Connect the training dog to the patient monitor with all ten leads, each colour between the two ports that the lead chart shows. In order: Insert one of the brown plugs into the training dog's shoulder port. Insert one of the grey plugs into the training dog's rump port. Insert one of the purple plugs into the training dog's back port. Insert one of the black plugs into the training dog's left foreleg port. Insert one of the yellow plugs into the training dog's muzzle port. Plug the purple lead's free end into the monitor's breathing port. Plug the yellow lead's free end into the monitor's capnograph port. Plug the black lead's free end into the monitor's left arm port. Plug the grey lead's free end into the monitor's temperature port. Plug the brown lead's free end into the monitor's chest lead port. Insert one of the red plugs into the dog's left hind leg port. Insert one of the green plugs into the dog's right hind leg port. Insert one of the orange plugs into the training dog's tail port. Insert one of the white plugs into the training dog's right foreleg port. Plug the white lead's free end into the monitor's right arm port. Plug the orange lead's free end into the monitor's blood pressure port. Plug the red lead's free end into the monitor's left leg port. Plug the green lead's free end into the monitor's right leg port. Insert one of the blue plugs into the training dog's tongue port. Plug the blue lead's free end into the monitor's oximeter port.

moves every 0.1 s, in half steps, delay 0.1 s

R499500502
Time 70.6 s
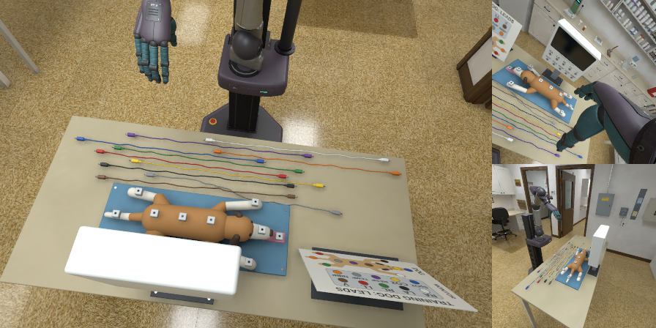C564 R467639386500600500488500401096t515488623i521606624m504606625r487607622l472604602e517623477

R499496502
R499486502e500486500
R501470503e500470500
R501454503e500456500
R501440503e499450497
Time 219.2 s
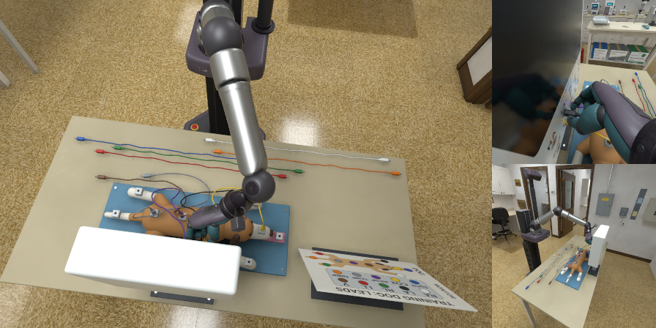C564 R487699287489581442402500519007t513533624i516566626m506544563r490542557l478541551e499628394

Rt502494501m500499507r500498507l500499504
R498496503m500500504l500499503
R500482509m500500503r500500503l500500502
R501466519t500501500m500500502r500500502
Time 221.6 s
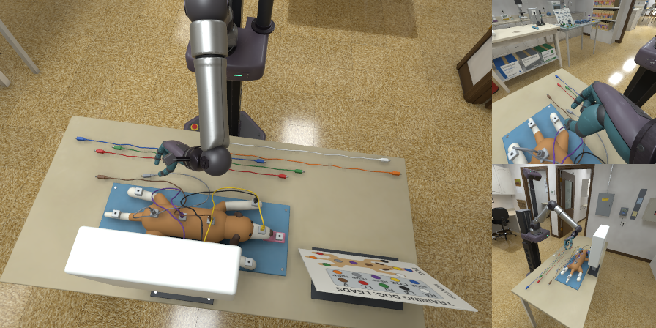C564 R451707349442579480467500594012t515528624i515567626m507544575r490541566l479539560e489615404

R452606562500538500500
R456620555500534500500e476562452
R460628551500532500500
R462630548499530502500
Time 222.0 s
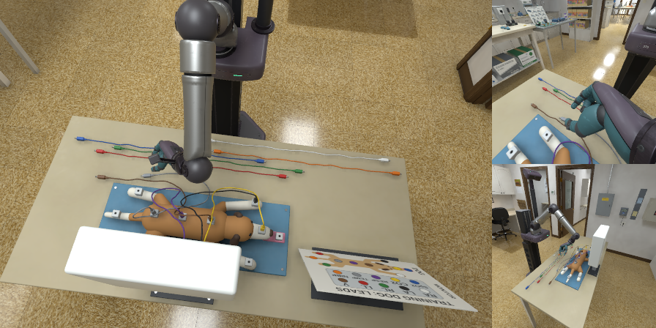C564 R443725359439579493488500599012t515528624i515567626m507544575r490541566l479539560e484624396

R463634541500524500500
R464632532500518500500
R470620520498510499500
R475598511
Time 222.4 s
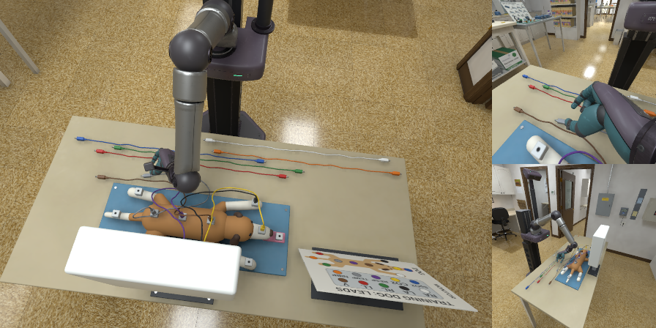C564 R438747365438579500500499600012t515528624i515567626m507544575r490541566l479539560e479639388

R485564506
hold
hold
hold
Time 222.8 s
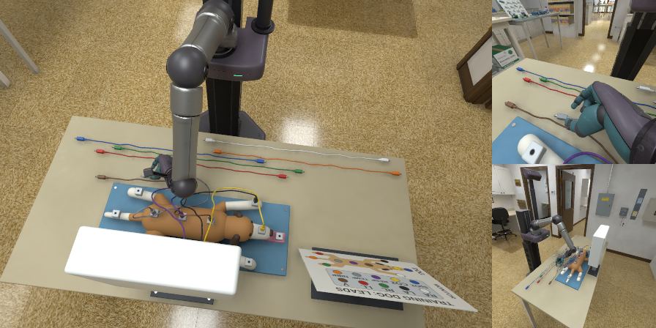C564 R436755365438579500500500600012t515528624i515567626m507544575r490541566l479539560e478644386

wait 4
R502498501
hold
hold
R500504509500494500500
R498510515500490500500
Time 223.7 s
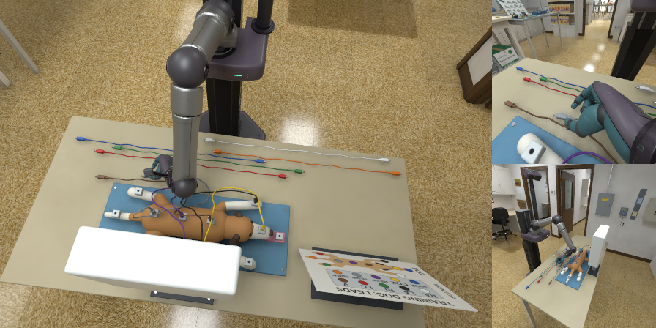C564 R436755365438579500500500600012t515528624i515567626m507544575r490541566l479539560e478644386

R494516515500490500500
R488520509500492500500
R484522505
R478522502e498522492
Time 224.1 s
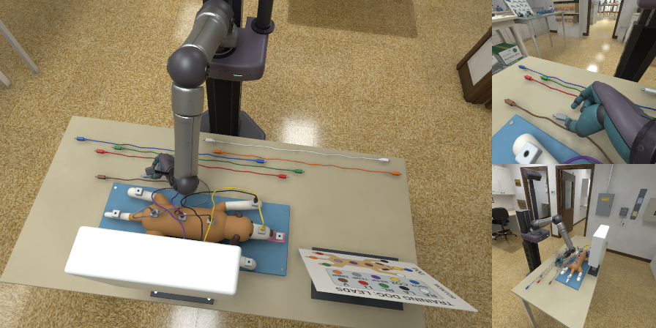C564 R435759367438579496494500600012t515528624i515567626m507544575r490541566l479539560e478645386

R477522501
R476520503
R482514508
R490508515
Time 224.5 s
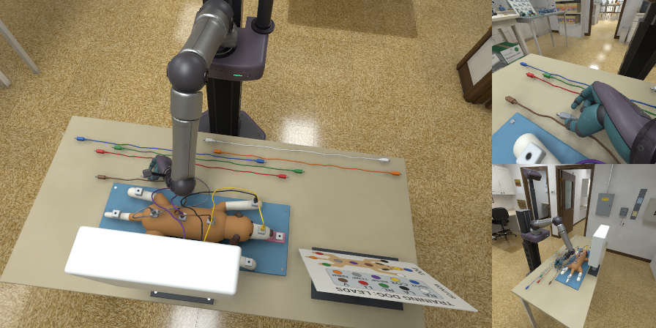C564 R431762367438579496494500600012t515528624i515567626m507544575r490541566l479539560e477648385

R495508513
R499510506
hold
Ri500499500
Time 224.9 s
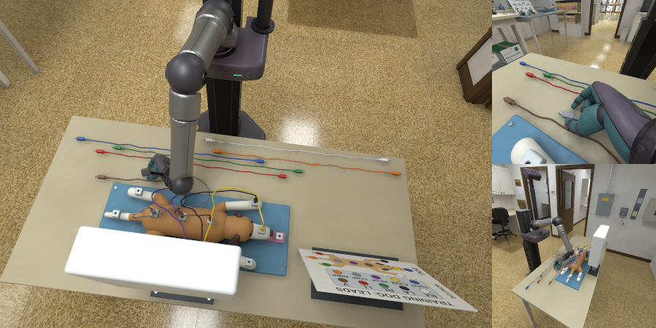C564 R430763368438579496494500600012t515528624i515567626m507544575r490541566l479539560e477649385

hold
Ri500499499
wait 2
R499504502t499504500i500496500
Ri500497500
Rt499504500i500496500
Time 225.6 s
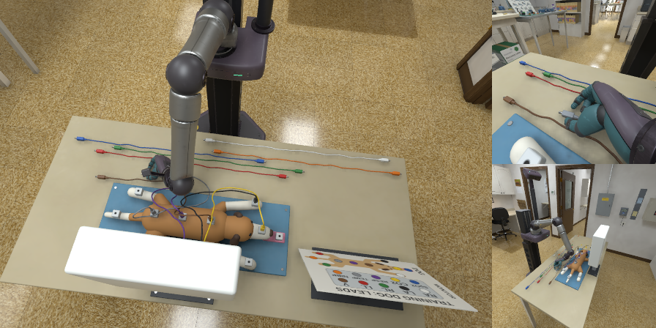C564 R431763368438579496494500600010t516529624i515564625m507544575r490541566l479539560e477649385

Rt498505500i500496500
Rt498505500i500496500
Rt498505500i500496500
Rt498506499i500495500
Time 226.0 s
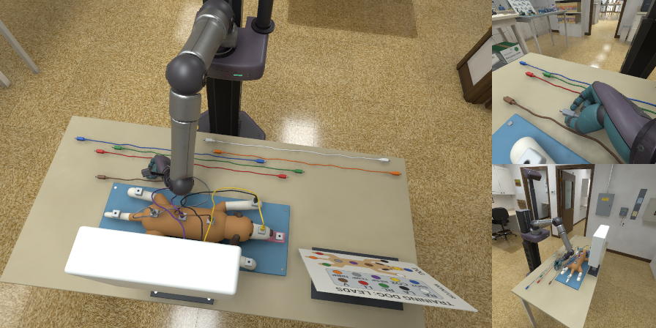C564 R431763368438579496494500600004t517534625i516561625m507544575r490541566l479539560e477649385

Rt498504499i500497500
Rt499507498i501494498m500500499r500500499l500500499
Rt500513495i502488495m500500497r500500497l500500497
Rt501518493i503483493l501500497
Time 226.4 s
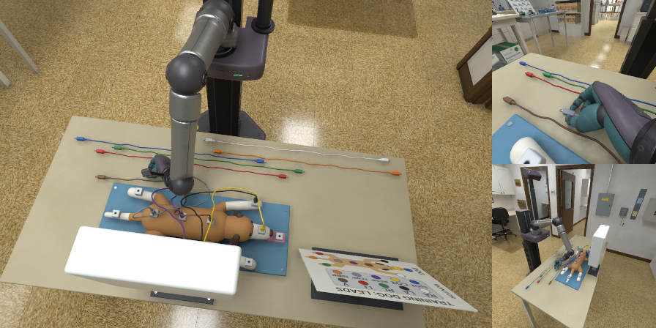C564 R431763368438579496494500600001t517535625i516559626m507544574r490541566l479539559e477649385

Rm500500497r500500497
Rt500517494m500500497r500500497l501501498
Rm500500497l500500498
Rm500500497r500500497l500500498
Rm500500497r500500497l500500498
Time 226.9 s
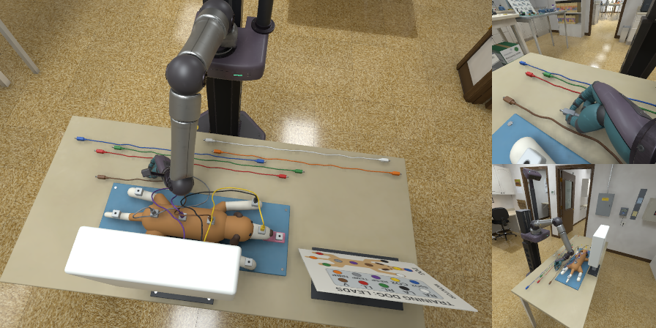C564 R431763368438579496494500600000t517536624i516559625m507544569r491540561l479540555e477649385

R499496502
R499486502m500500497r499501497l500501498
R499468502
R499446502t500512496i502489496m500500497l500501498
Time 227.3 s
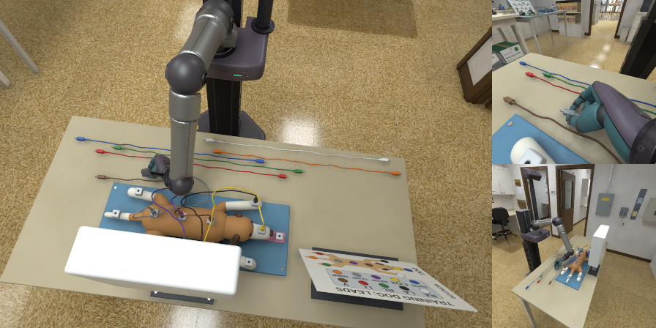C564 R430762368438579496494500600000t516536624i516559625m507544566r490541558l479541552e477648385

R501422498500496500500t500507498i501493498m500500497r500501498
R500396491500490500500l500501499
R501378482500480500500r500502499e521406541
R501368473501470498500r500501500e527400550
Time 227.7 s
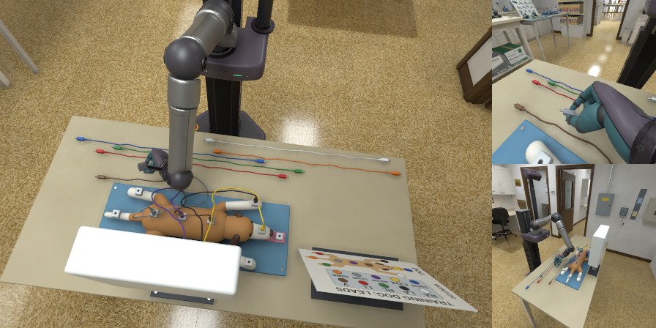C564 R431747366439579493489500599001t516536624i516560625m507544563r490542556l478542551e478635390

R502364467503462499500
R502362463502458501500
R503362461500456500500
R503362461500456500500
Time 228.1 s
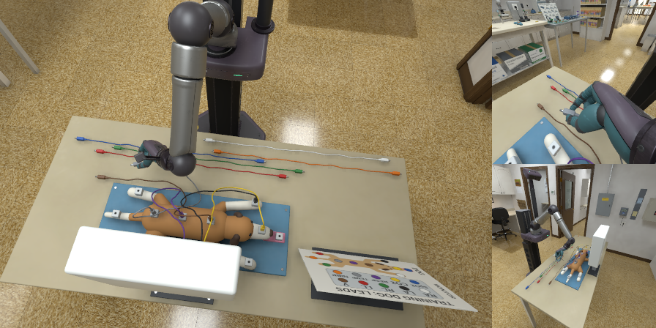C564 R431724360443579480466500594001t516536624i516560625m507544563r490543556l478542551e482618401

R503364461500456500500
R503368458502456501500
R507388454500454500500
R515418449501452498500
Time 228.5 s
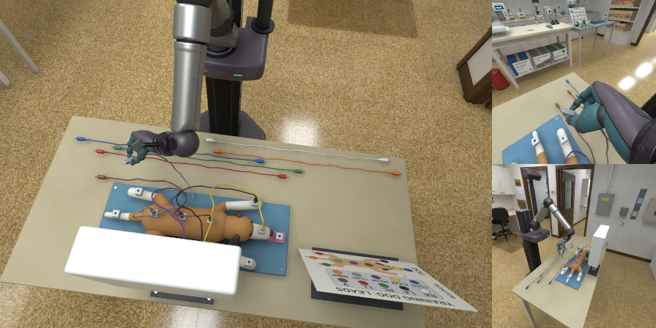C564 R432702352450580466444499583001t516536624i516560625m507544563r490543556l478542551e484606413

R522450444501450498500
R525476438500450500500
R529490436500450500500
R531496435500450500500
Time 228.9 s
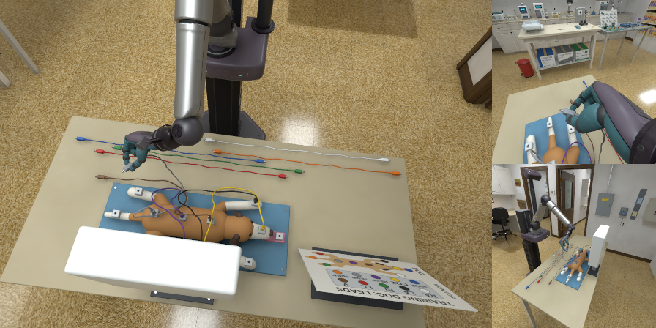C564 R437696341462580454423499563001t516536624i516560625m507544563r490543556l478542551e485602418

R532498433500450500500t501508497i501491497m500500501
R533500432501452498500
R542506425501454498500t502510497i502490497m500501500
R557514413501458498500t502512497i502488496
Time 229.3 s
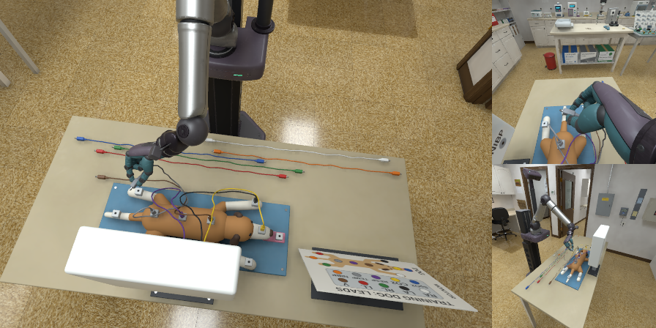C564 R443697329476581446408499540001t517536624i516559625m507545563r490543556l478542551e484603417

R572524403498466499500t501510497i501490497
R581530399498472499500t501507498i501492498
R575548402498478499500e524560431
R556568407500484500500t501509498i502490497
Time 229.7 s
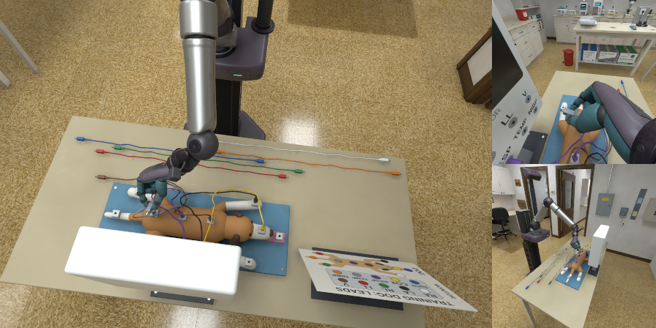C564 R457703310487581443402500522001t517536624i516560626m507545563r490543556l478542551e486610408

R533580415t500508498i501491497
R512572424t501510497i502490496
R501552444t501512496i502488496
R497528469t501514495i502487495
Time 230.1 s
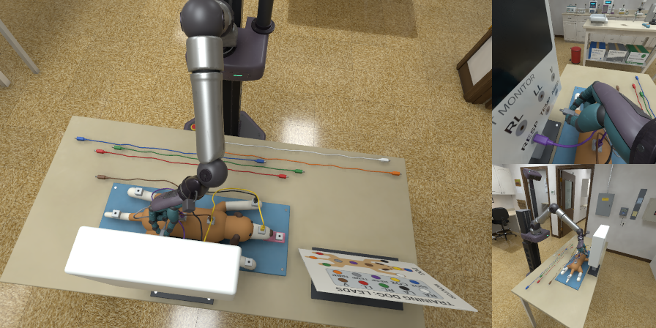C564 R460714299489581443402500519001t517536625i516559625m507545563r490543556l478542551e488622397

Rt501515495i502485495
Rt501509497i501490497r500501499
Rt500506498i501492498
hold
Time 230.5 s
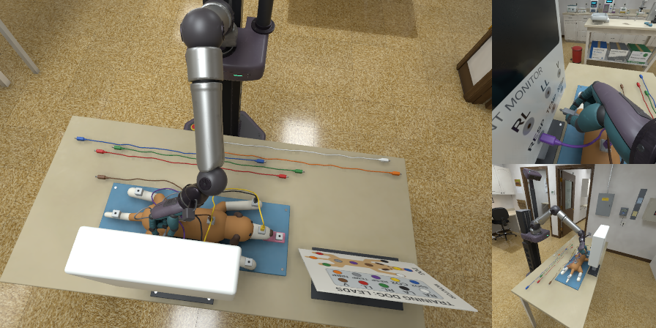C564 R460715297489581443402500519001t517536624i516560626m507545563r490543556l478542551e488624396

R497498501r500500501
R499494493
R500490484
R499490481
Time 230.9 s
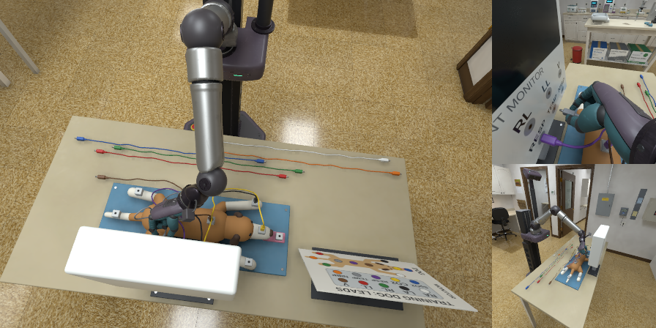C564 R460715296489581443402500519002t517536625i516559626m507545563r490543557l478542551e488625395

R498492483
R498496487
R497498489
R498498492
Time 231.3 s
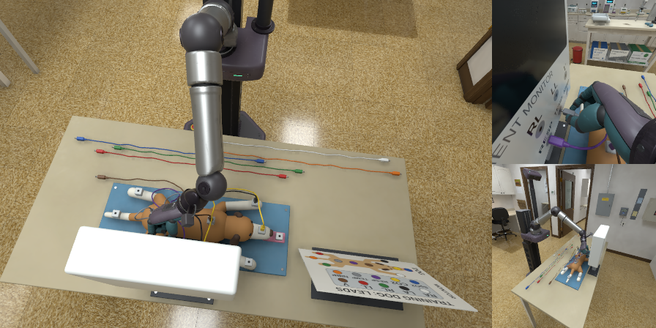C564 R460714293488581443402500519002t516536624i516559626m507545563r490543557l478542551e487627394

Rt502508498i501491497
Rt503510497i502490496
Rt503512496i502488495r500500499
Rt503514495i502487495
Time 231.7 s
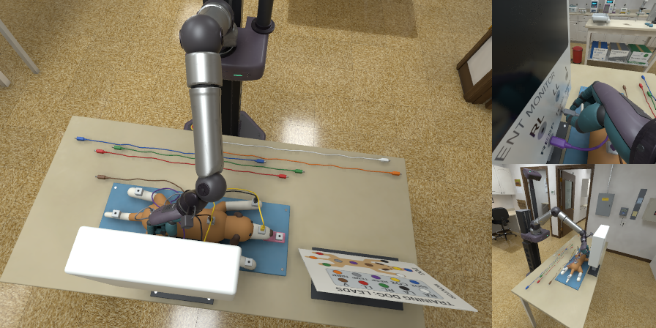C564 R460714292488581443402500519001t516536624i516559625m507545563r490543557l478542551e487627394

Rt504515495i503485495
Rt505524490i505476489r499500500
Rt506533484i507467483
R499498497t506534483i507467482
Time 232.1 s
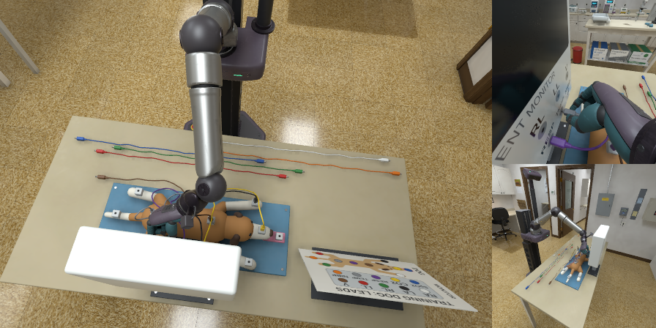C564 R460714292488581443402500519000t516537624i516559625m507545563r490543556l478542551e487628394

R499500493
R501500489
R504500484
R508502482
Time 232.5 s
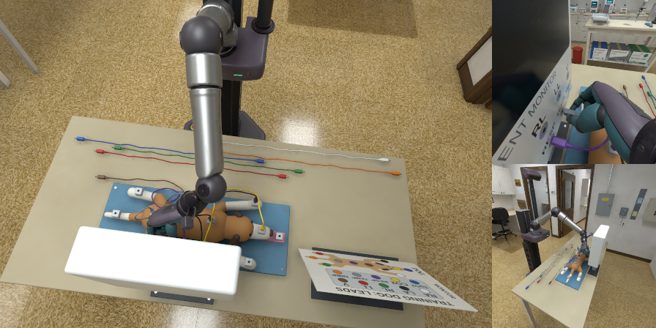C564 R460714292488581443402500520000t515538624i516559625m507545563r489543556l478542551e487628393

R508502482
R506502481
R501500482t505533483
R498500483
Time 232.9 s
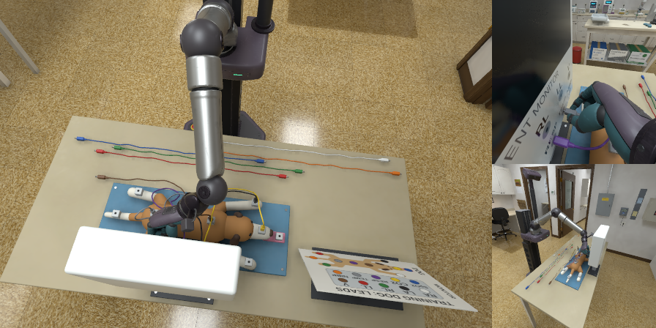C564 R460714291488581443402499520000t514539623i516560625m507545563r489543556l478542551e487630392

R494502485
R496500491
hold
hold
R497500496
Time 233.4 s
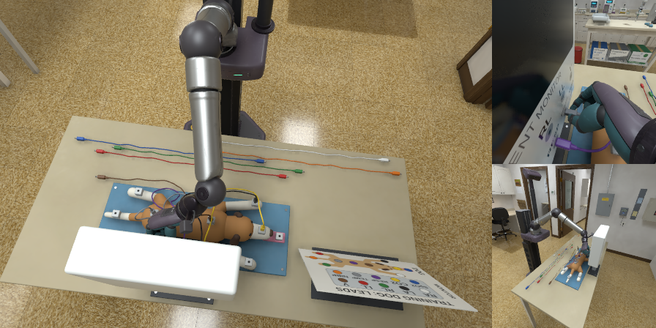C564 R459714290488581443402500520000t513539623i516560625m507545563r489543556l478542551e487630392

R497498501
R495498504
R496498507
hold
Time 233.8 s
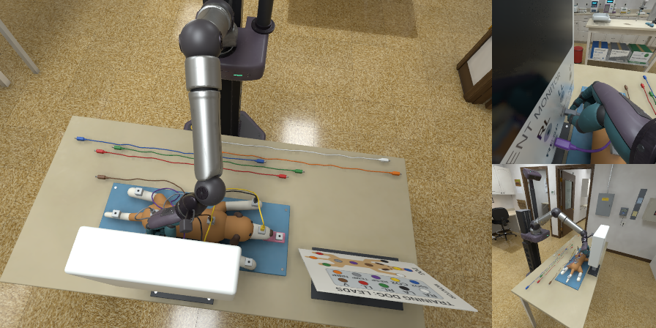C564 R459714290489581443402500519000t514538624i516559625m507545563r489543556l478542551e487629393

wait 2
Rt505526488i505474488
Rt501509497i501491497
Rt500499500i500501500
Rt500497500i500503500
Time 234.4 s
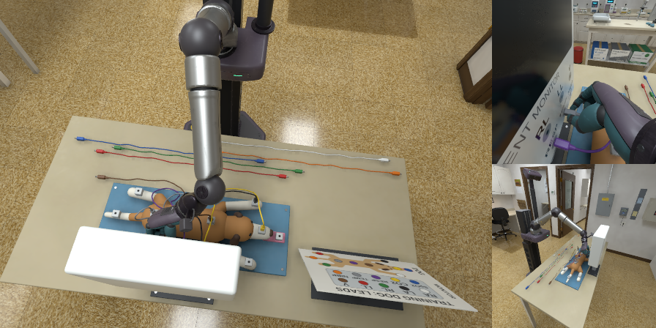C564 R459714291489581443402500519001t514536624i516560625m507545563r489543556l478542551e487629393

Rt500496500i500505500
R498498503t501492500i500507500m500498503r500498503l500498504
Rt501492500i499504500m500499504r500499503l500499503
Rt501495500i499501500m499499507r500498506l501498506
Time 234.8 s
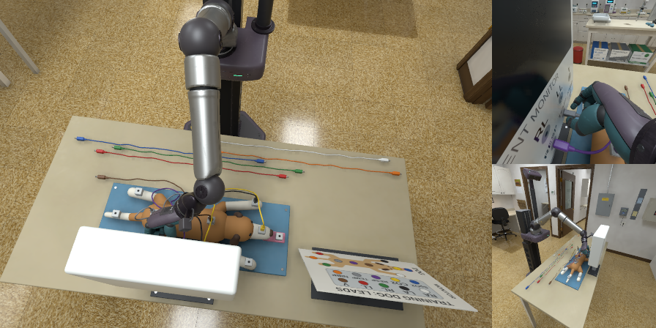C564 R459714291489581443402500519011t514529624i515566625m507544565r490542559l478540554e486629393

R500496504t501499500m499500506r500499503l501500503
R500482509t500501500m500500502l500500503
R501464519m500500502r500500502l500500502
R502450526m500500502
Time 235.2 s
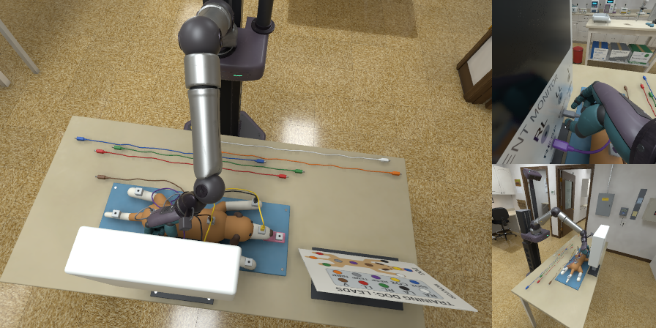C564 R459712292489581443402500519012t515528624i515566625m507544570r490541562l478540557e486627394

R503442536
R501436556500502500500m500500502r500500502l501500501
R498434579500506500500m500500502
R486456604500516500500m500500502e509432562
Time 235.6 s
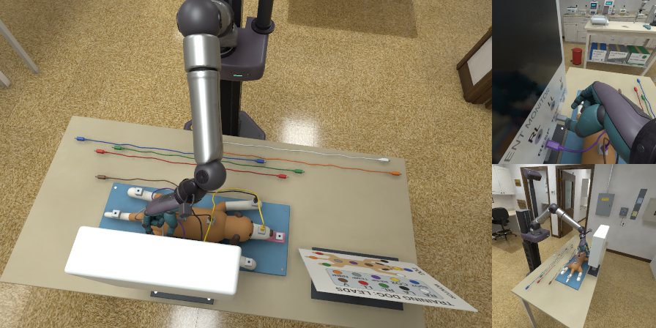C564 R459702300488581443402500520012t515528624i515566625m506543573r490541565l479540559e486617402

R472488621500528500500r500499501
R461518629500536500500
R452532629500540500500
R445530620499544502500
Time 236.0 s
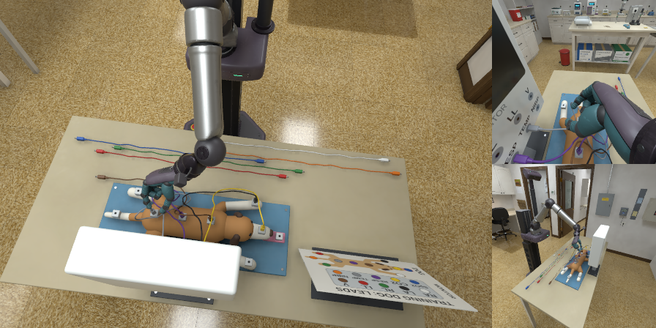C564 R452703322477581446408500539012t515528624i515566625m506543574r490540566l479540559e488609410

R439524610499548502500
R434514594501550503500
R432508581502550501500
R430504573500550500500
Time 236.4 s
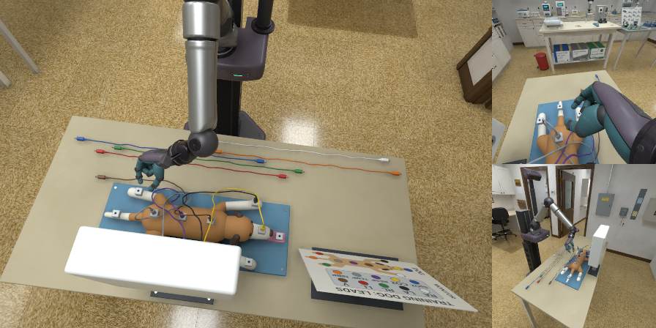C564 R443705336463580453420499560012t515528624i515566625m506543574r490540566l479540559e486607411

R429502570500550500500
R429500570500552500500
R430500569499552502500
R428500568499550502500
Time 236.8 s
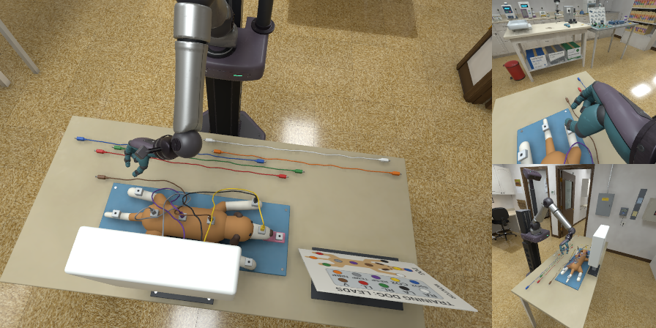C564 R431706348451580465441499581012t515528624i515566625m506543574r490540566l479540559e482609410

R428500568499550502500
R428502568500550500500
R428508563500550500500
R429536550500548500500
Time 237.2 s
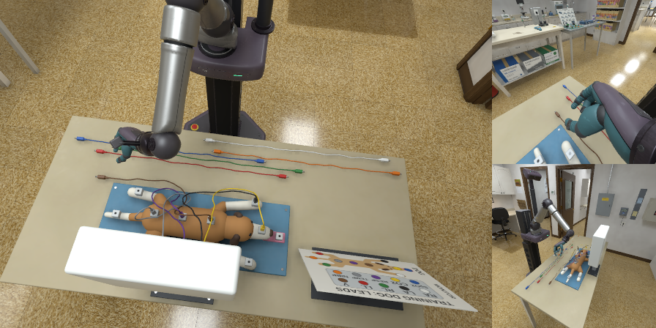C564 R419706359443580480466499594012t515528624i515566625m506543574r490540566l479540559e477611409

R430566532499546502500e458566447
R436598512499542502500e455592432
R441618499499538502500
R447628493499534502500
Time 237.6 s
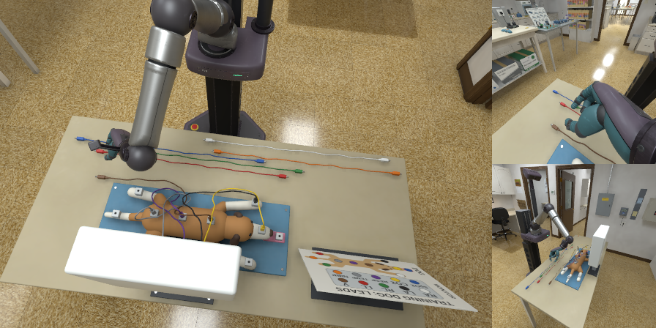C564 R407720363439579495491500600012t515528624i515566625m506543574r490540566l479540559e470624399

R448634492499530502500
R451636493500524500500
R456634496498518499500
R466620499
